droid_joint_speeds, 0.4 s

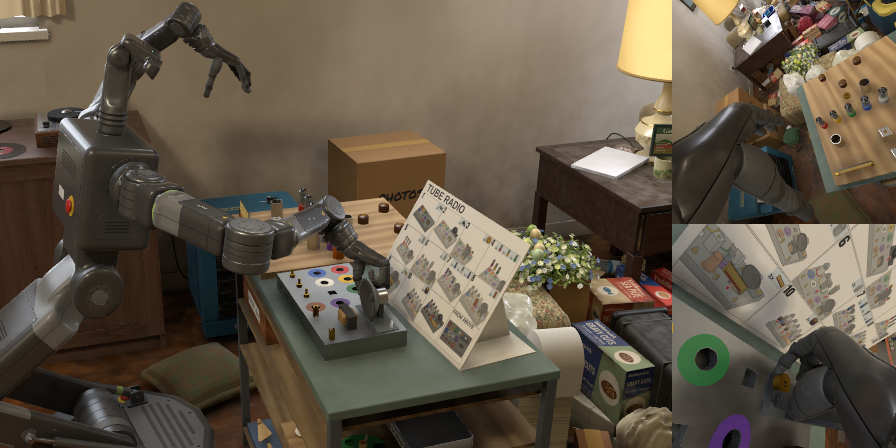R joints 91 72 -89 108 41 -81 56, 513 -466 61, -14 -36 -92, 93 -37 0, 8, tips 12 30 124, 22 61 126, 7 45 69, -10 42 61, -21 40 56. L joints 139 49 -77 111 95 -103 62, 434 192 404, 0 0 -100, -100 0 0, 96, tips 15 12 123, 21 -106 124, 4 -106 125, -13 -107 122, -28 -104 102. Torso joints 161. Base. Camera -416 -1997 1006, 44 81 -39, 88 -47 1

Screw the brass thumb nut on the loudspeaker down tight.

[0.00, 0.00, 0.00, 0.00, 0.00, 0.00, 0.00, 0.97, -0.006, -0.042, 0.010, -0.012, 0.041, 0.014, 0.000, 0.000, 0.000, 0.000, 0.000, 0.000, 0.000, 0.000, 0.000, 0.00, 0.00, 0.00, 0.00, 0.00, 0.00, 0.00, 0.00, 0.000, 0.000, 0.000, 0.000, 0.000, 0.000, 0.000, 0.000, 0.000, 0.000, 0.000, 0.000, 0.000, 0.000, 0.000, 0.000, 0.000, 0.000, 0.000]
